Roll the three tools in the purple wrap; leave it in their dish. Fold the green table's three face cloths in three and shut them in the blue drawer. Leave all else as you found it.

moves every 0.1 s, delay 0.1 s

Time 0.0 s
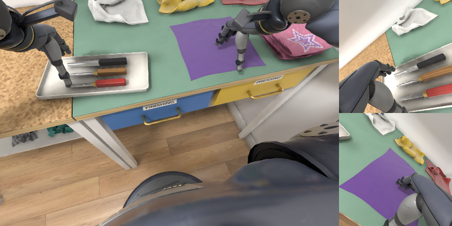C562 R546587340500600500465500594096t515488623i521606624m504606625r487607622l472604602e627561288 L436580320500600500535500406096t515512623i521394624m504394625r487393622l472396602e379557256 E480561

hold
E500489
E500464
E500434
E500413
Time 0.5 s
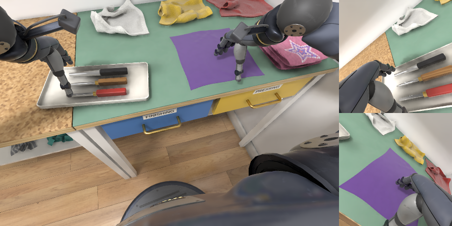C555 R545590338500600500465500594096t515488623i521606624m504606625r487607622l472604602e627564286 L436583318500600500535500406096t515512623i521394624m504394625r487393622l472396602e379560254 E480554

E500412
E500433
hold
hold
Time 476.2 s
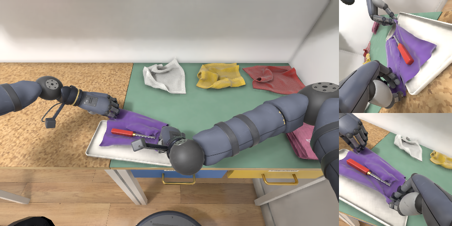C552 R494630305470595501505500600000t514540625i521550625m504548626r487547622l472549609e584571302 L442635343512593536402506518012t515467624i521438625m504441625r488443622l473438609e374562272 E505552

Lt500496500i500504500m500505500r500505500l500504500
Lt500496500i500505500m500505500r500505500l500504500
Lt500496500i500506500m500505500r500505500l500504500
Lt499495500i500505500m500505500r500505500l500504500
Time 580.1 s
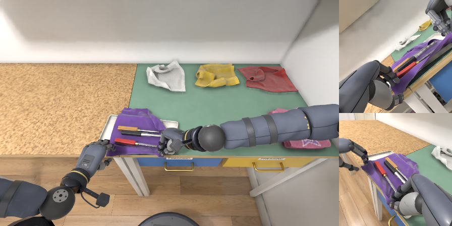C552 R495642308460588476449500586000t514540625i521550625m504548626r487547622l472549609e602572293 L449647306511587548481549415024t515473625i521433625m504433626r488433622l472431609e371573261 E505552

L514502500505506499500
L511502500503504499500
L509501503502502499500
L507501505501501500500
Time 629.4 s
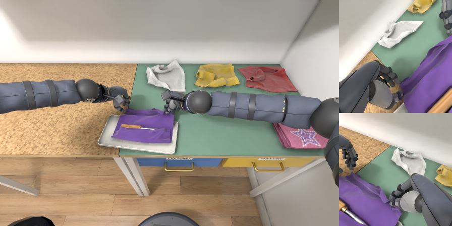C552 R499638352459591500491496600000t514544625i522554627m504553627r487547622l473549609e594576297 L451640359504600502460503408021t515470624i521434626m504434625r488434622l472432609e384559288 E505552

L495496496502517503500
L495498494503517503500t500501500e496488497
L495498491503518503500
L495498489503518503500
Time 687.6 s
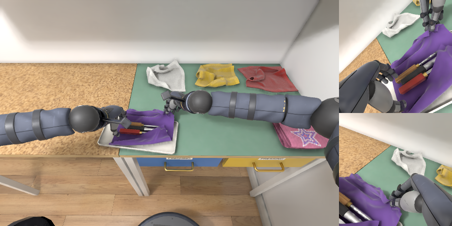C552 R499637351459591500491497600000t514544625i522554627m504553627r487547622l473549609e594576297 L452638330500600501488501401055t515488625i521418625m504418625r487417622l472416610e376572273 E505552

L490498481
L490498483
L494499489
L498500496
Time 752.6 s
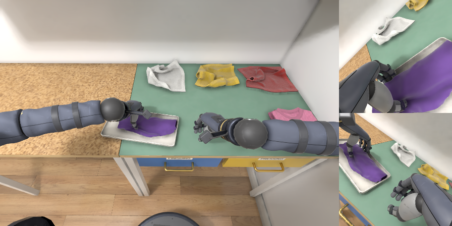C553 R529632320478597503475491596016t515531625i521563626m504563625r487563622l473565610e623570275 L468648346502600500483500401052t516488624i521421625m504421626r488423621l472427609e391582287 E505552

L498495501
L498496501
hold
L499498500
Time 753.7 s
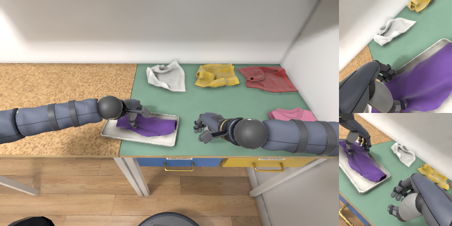C553 R529632320478597503475491596016t515531625i521563626m504563625r487563622l473565610e623570275 L467646347502600500483500401052t517488624i521421625m504421626r488423622l472427609e390581287 E505552

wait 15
Lr500504499
hold
L499497500
L499495500
L499494500
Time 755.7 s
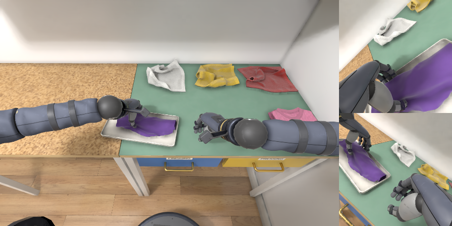C553 R529632320478597503475491596016t515531625i521563626m504563625r487563622l473565610e623570275 L466645347502600500483500401052t517488624i521421625m504421626r487422621l472427609e389581287 E505552

L498494500r500504500
L498494500
L498495500
L498495500
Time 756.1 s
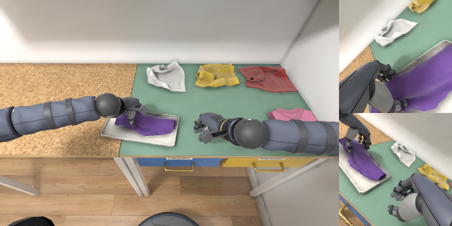C553 R529632320478597503475491596016t515531625i521563626m504563625r487563622l473565610e623570275 L466643347502600500483501401052t517488624i521421626m504421626r487422622l472427609e388580287 E505552

L499495500501500500500
hold
hold
hold
L499496500501500497500
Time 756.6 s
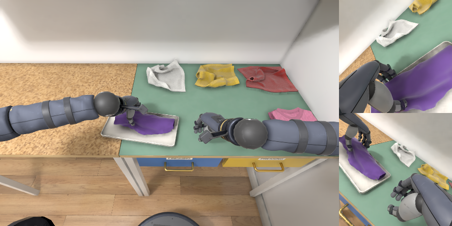C553 R529632320478597503475491596016t515531625i521563626m504563625r487563622l473565610e623570275 L465642347502600501483501401052t517488624i521421626m504421626r487422622l472427609e388579286 E505552

L499493500501500495500
L498493499501500495500
L499493499501500495500
L499494500501500494500
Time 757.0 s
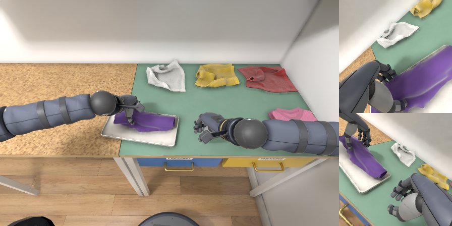C552 R529632320478597503475491596016t515531625i521563626m504563625r487563622l473565610e623570275 L465640347507600501483502401052t517488624i521421626m504421626r487422622l472427609e386579285 E505552

L499495501501500495500
L499496500503500496500
L499497499505500497500
L500497499506500498500
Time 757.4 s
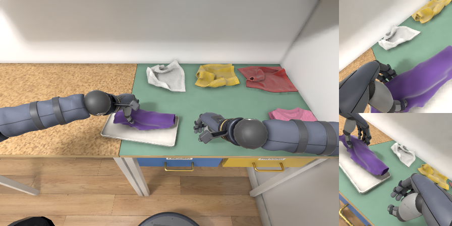C553 R529632320478597503475491596016t515531625i521563626m504563625r487563622l473565610e623570275 L465638347515599504484506402052t517488624i521421626m504421626r487422622l472427609e383578281 E505552

L500497499507501498500
L500498500507500498500e496500495
L500498499507500498500
L500498499507500498500
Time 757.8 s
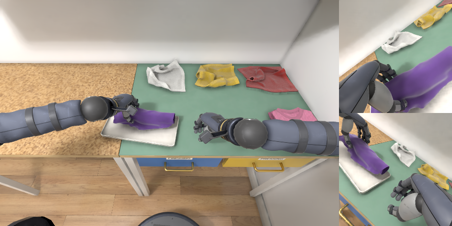C552 R529632320478597503475491596016t515531625i521563626m504563625r487563622l473565610e623570275 L465637347517598513484516403052t517488624i521421625m504421626r487422622l472427609e382578279 E505552

L499499499507500498500
L500498499507500498500
L500499499506500498500
L500499500504500499500
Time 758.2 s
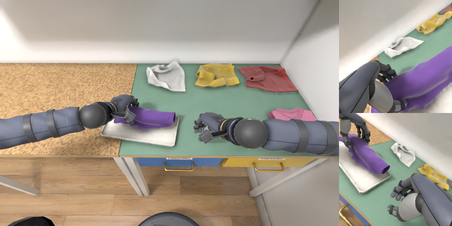C552 R529632320478597503475491596016t515531625i521563626m504563625r487563622l473565610e623570275 L465636347520595522484526405052t517488624i521421625m504421626r487422622l472427609e381580276 E505552

hold
hold
hold
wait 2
L500499500503500500500
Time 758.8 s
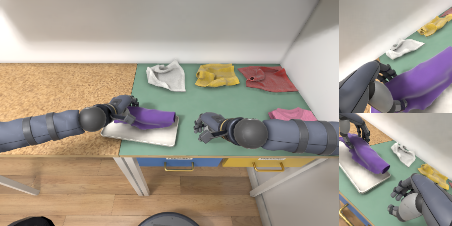C553 R529632320478597503475491596016t515531625i521563626m504563625r487563622l473565610e623570275 L465636347520595524484528405052t517488624i521421625m504421626r487422622l472427609e380581276 E505552

L500499500506500499500
L500500499507500499500
L500499499507500499500
L500499499507499499500
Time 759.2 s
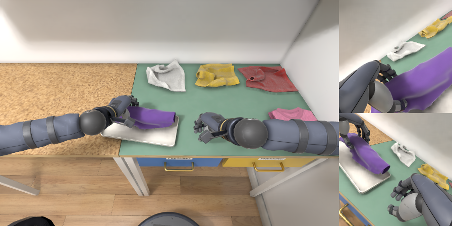C552 R529632320478597503475491596016t515531625i521563626m504563625r487563622l473565610e623570275 L465636347521593531484535408052t517488624i521421626m504421626r487422622l472427609e380583273 E505552

L500499499507499499500
L501500499506500499500
L501499500506500499500
L500499500507500500500
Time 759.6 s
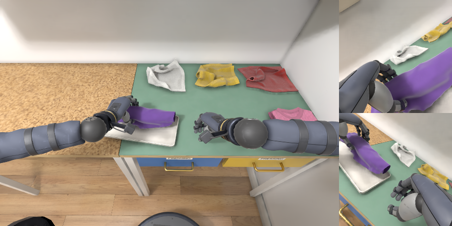C552 R529632320478597503475491596016t515531625i521563626m504563625r487563622l473565610e623570275 L465636348522589540485543411052t517488624i521421626m504421626r487422622l472427609e380585271 E505552

L500500500507500499500
L500500500506500499500
L500499499506499499500
L500499499507499499500
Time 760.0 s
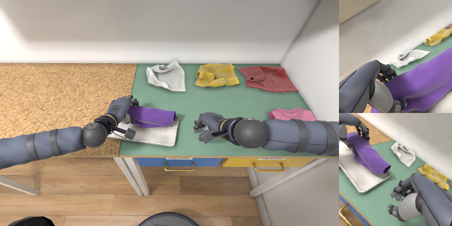C552 R529632320478597503475491596016t515531625i521563626m504563625r487563622l473565610e623570275 L465636348522586547486550415052t517488624i521421625m504421626r487422622l472427609e380587270 E505552

L500499500507500499500
L500500500507500500500
L500500499506500500500
L500500500506500499500
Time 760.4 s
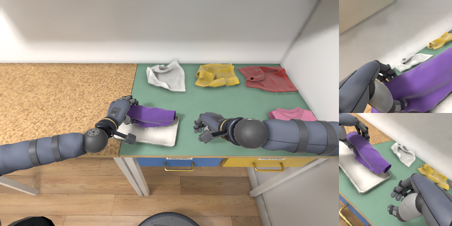C552 R529632320478597503475491596016t515531625i521563626m504563625r487563622l473565610e623570275 L465636348522580556486559421052t517488624i521421625m504421626r487422622l472427609e381591267 E505552

L501500500506500499500
L501499499504500499500
hold
hold
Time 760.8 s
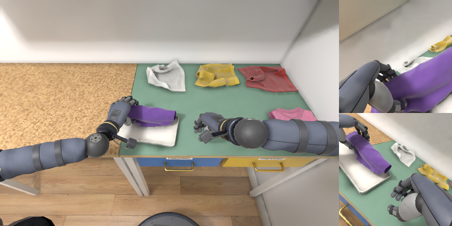C553 R529632320478597503475491596016t515531625i521563626m504563625r487563622l473565610e623570275 L465636348523576561487564424052t517488624i521421625m504421626r487422622l472427609e381592266 E505552

hold
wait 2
L500500498
L499500496e500497501
L499500495
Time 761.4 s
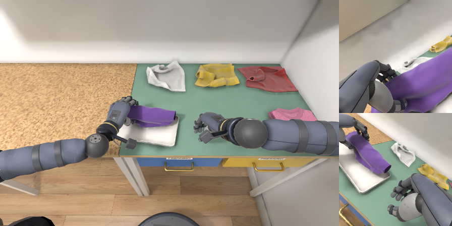C553 R529632320478597503475491596016t515531625i521563626m504563625r487563622l473565610e623570275 L465636348523576561487564424051t517488624i521421626m504421626r487422622l472427609e381592266 E505552

L499499496
L500501495
L499501496
L499501496501499500500
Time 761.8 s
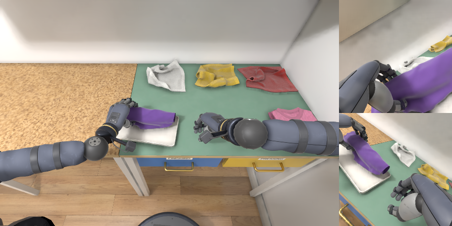C553 R529632320478597503475491596016t515531625i521563626m504563625r487563622l473565610e623570275 L465637346523576561487564424051t517488624i521421626m504421626r487422622l472427609e380592266 E505552

L499501496
L500501496501500501500
L500501496501499501500
L500502495502499501500
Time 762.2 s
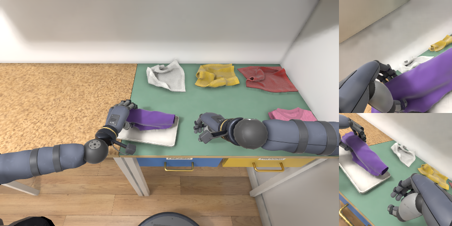C553 R529632320478597503475491596016t515531625i521563626m504563625r487563622l473565610e623570275 L464637344521576562488565425051t517488624i521421626m504421626r487422622l472427609e380592265 E505552

L500502496
L500502496501499500500
L500502497501499501500
L500501498
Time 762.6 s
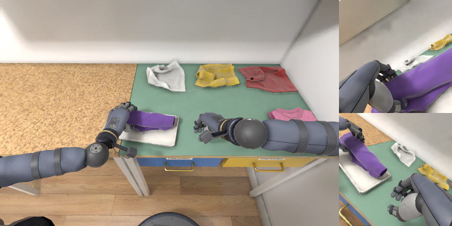C552 R529632320478597503475491596016t515531625i521563626m504563625r487563622l473565610e623570275 L464639343520575563488566426051t517488624i521421626m504421626r487422622l472427609e381594264 E505552

hold
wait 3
L500496499501500499500
L500493498501501499500
L499493498500501499500
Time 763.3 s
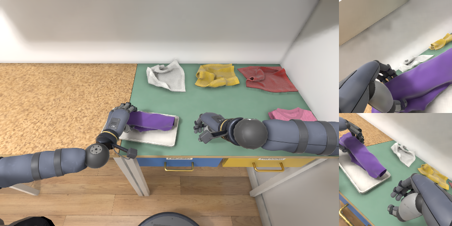C553 R529632320478597503475491596016t515531625i521563626m504563625r487563622l473565610e623570275 L464638343520575563488566426051t517488624i521421626m504421626r487422622l472427609e380593264 E505552

L499494498500501498500
L499495498
L499496497500501499500
L500498497
